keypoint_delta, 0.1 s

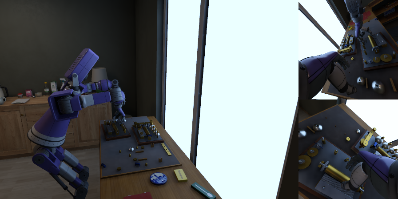R -288 633 1549, -47 87 -18, 81 50 31, 43, tips 15 18 125, 23 75 125, 7 76 126, -10 41 65. L -294 552 1839, 0 100 0, -70 0 71, 62, tips 15 -8 125, 23 -85 125, 6 -85 125, -10 -40 66. Base. Camera 748, 0 27 96, 100 0 0

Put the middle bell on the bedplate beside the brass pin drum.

R501499497497498499504502502t500499500m500500500r500500499 L501502500496500503503500496t500500500i500500500m500500500r500500500 B500500500
